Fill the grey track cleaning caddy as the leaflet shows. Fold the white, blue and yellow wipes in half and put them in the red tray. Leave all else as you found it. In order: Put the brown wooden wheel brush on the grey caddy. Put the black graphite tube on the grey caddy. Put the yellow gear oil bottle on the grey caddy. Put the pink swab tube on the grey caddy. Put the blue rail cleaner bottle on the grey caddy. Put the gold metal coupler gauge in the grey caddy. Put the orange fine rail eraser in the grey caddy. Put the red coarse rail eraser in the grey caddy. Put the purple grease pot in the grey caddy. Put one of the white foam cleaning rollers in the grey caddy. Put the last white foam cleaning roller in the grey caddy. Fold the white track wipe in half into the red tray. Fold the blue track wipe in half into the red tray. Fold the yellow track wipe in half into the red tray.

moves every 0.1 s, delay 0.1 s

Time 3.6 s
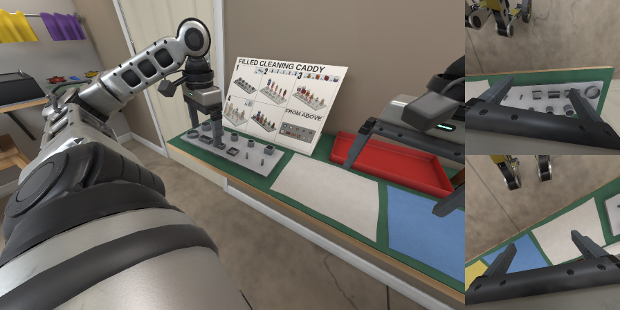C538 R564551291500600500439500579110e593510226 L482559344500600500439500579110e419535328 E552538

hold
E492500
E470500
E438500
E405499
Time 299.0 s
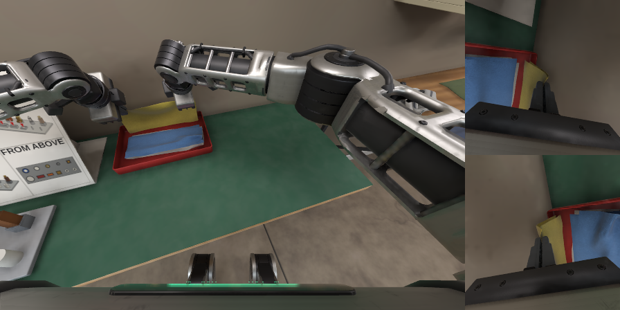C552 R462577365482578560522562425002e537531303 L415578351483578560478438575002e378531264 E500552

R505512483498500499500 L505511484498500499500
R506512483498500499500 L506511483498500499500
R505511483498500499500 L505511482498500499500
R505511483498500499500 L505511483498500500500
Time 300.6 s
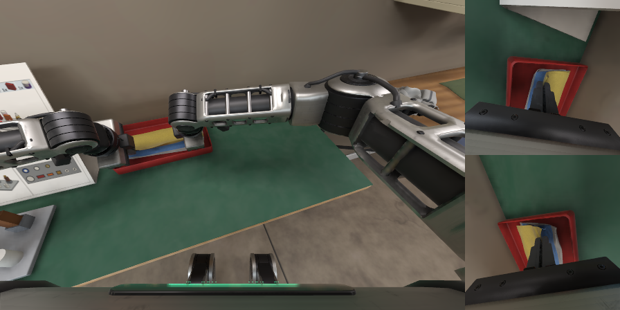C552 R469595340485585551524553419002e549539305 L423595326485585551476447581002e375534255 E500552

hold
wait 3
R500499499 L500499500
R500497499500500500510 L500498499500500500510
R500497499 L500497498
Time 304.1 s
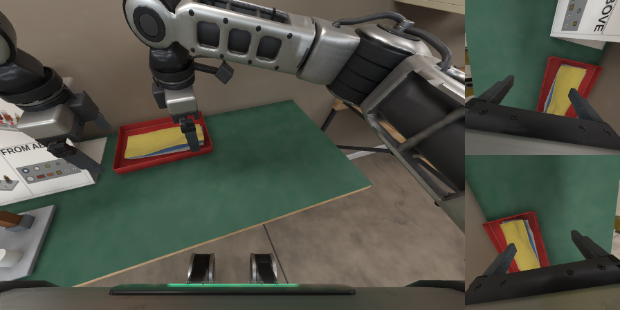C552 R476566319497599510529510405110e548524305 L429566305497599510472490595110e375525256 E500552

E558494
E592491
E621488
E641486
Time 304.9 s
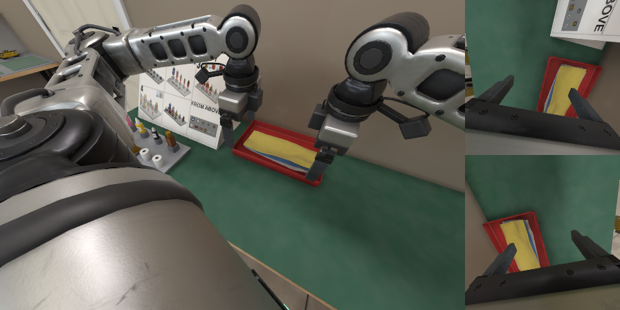C546 R560568300507599508438510422110e590526233 L522568330506599508562490578110e451527346 E555547

E575492
hold
hold
hold
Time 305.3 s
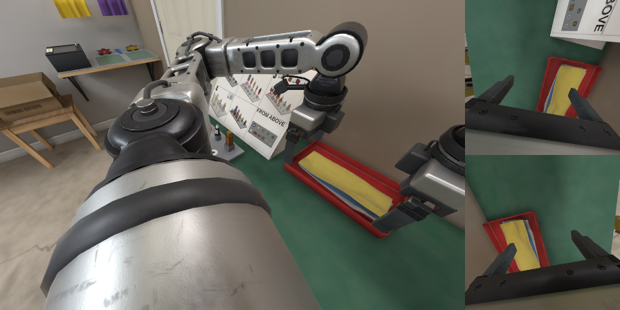C545 R576569282508599506421510440110e589527210 L547569321508599506579490560110e482528355 E569545

hold
hold
hold
hold
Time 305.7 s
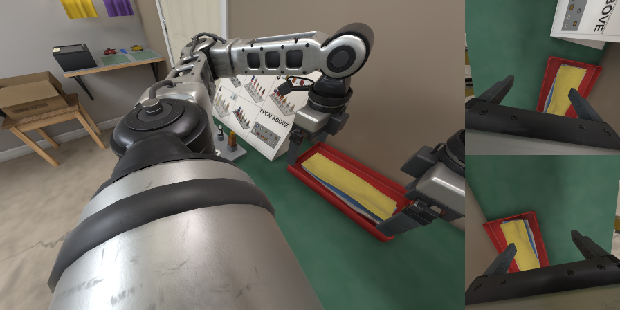C545 R577569281508599506420510441110e589527209 L548569320508599506580490559110e483528355 E570545

hold
hold
hold
hold
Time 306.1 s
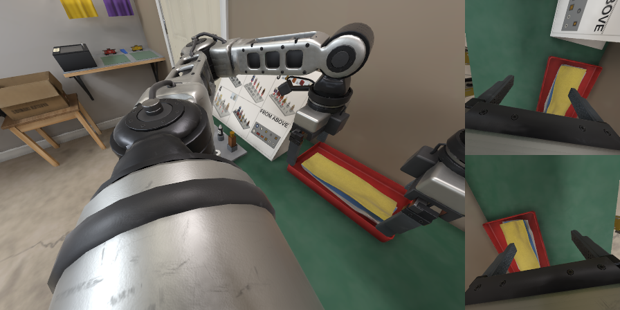C545 R577569281508599506420510441110e589527209 L548569320508599506580490559110e483528355 E570545

done
